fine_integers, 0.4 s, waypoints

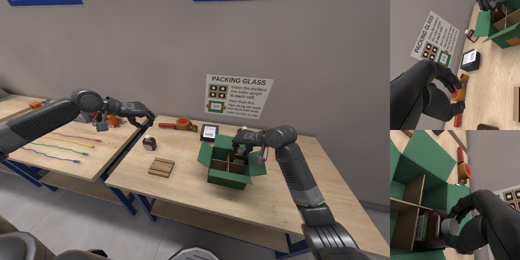R 538 -97 181, 32 -10 -94, 42 91 5, 24, tips 16 23 124, 24 63 125, 7 62 125, -10 43 56, -22 42 51. L 472 341 301, 34 1 -94, -58 79 -20, 22, tips 15 -28 124, 23 -65 126, 6 -65 125, -10 -41 66, -21 -40 59. Base. Head 13 40. Camera 76 22 657, 74 18 -64, 23 -97 0
53801,-9656,18114,6087,27374,-345,2415,1594,2344,12422,2411,6300,12511,650,6218,12471,-1002,4305,5574,-2201,4191,5113,47182,34096,30140,-9155,26484,-1458,2176,1483,-2838,12436,2350,-6486,12566,626,-6542,12525,-971,-4060,6571,-2103,-3956,5906,0,0,0,2334,6967

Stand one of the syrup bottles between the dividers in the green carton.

53790,-9669,12817,6087,27352,-340,935,1701,4543,11822,2187,5069,12067,580,5370,12096,-1012,4330,5550,-2131,4109,5083,47176,34102,30143,-9149,26474,-1446,2190,1489,-2829,12438,2348,-6492,12565,627,-6471,12524,-974,-4057,6538,-2077,-3953,5902,-2,0,-1,2321,6961
